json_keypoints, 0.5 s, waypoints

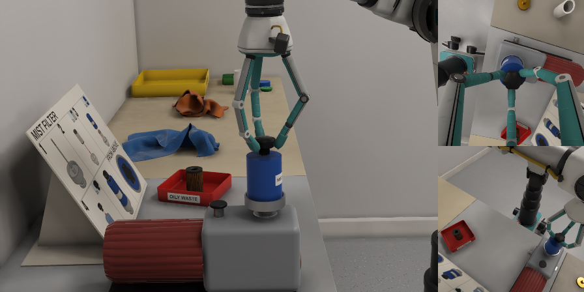R 445 273 264, 0 0 -100, 96 -28 0, 30, tips 0 -18 199, 20 12 199, -19 12 199. Camera 508 1305 577, 1 -96 -30, -100 0 -3
{"arm": {"points": [444.8, 272.7, 383.8, 421.1, 279.7, 263.8, 468.9, 265.9, 263.9], "thumb": [0.0, -18.4, 198.6], "index": [20.1, 11.9, 199.1], "middle": [-18.6, 12.0, 198.9]}}

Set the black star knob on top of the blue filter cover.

{"arm": {"points": [448.1, 275.8, 382.9, 445.4, 293.2, 262.9, 450.4, 258.8, 262.8], "thumb": [0.0, -7.4, 195.6], "index": [-3.0, 1.8, 191.1], "middle": [3.7, 2.4, 191.8]}}
